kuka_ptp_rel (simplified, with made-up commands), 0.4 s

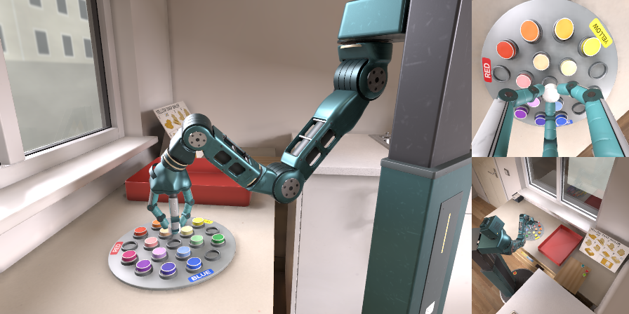R joints -78 36 96 -23 -97 -155, 226 485 884, 1 0 -100, -74 -68 0, 24, tips 0 -20 152, 19 11 152, -18 10 152. Torso joints 584. Base. Camera -394 735 1239, 79 -55 -27, -58 -82 -1

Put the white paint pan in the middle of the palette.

PTP_REL {A1 -0.19, A2 -0.50, A3 -1.38, A4 0.50, A5 1.47, A6 0.81}
GRIP(9.5)
